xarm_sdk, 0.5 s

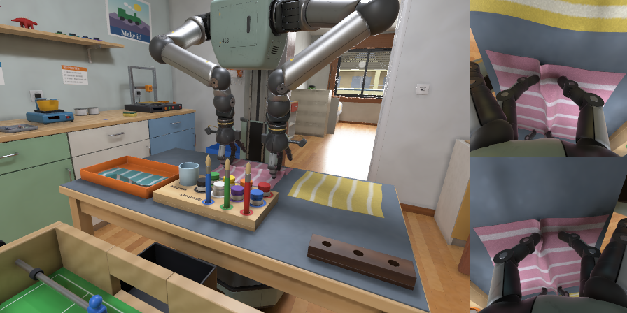R 304 103 21, -15 -2 -99, -98 -16 15, 28, tips 0 -22 144, 23 102 129, 0 23 147, -23 103 129. L 277 296 21, -14 -2 -99, 98 17 -14, 29, tips 0 24 145, 23 -102 129, 0 -23 147, -23 -103 129. Base. Camera 1027 662 318, -77 -56 -29, -59 80 2
right.set_servo_cartesian([304.3, 103.0, 21.3, 171.5, 0.3, -81.0])
right.set_gripper_position(186)
right.move_thumb(0.0, -22.4, 144.3)
right.move_index(23.0, 102.5, 129.3)
right.move_middle(0.0, 22.9, 146.7)
right.move_ring(-23.0, 102.9, 128.7)
left.set_servo_cartesian([277.4, 295.7, 21.3, -172.0, -0.1, 99.8])
left.set_gripper_position(198)
left.move_thumb(0.0, 23.9, 145.0)
left.move_index(23.0, -102.4, 129.2)
left.move_middle(0.0, -23.2, 146.6)
left.move_ring(-23.0, -102.5, 129.0)
base.move(0.0, 0.0, 0.0)

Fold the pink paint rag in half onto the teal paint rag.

right.set_servo_cartesian([294.1, 101.7, 19.9, 171.4, 0.3, -81.0])
right.set_gripper_position(203)
right.move_thumb(0.0, -24.8, 144.4)
right.move_index(23.0, 102.2, 129.5)
right.move_middle(0.0, 23.1, 146.6)
right.move_ring(-23.0, 103.0, 129.2)
left.set_servo_cartesian([266.9, 294.4, 19.9, -171.5, -0.1, 99.7])
left.set_gripper_position(188)
left.move_thumb(0.0, 21.9, 144.4)
left.move_index(23.0, -102.4, 128.8)
left.move_middle(0.0, -23.3, 146.6)
left.move_ring(-23.0, -102.4, 128.9)
base.move(0.1, 0.0, 0.0)
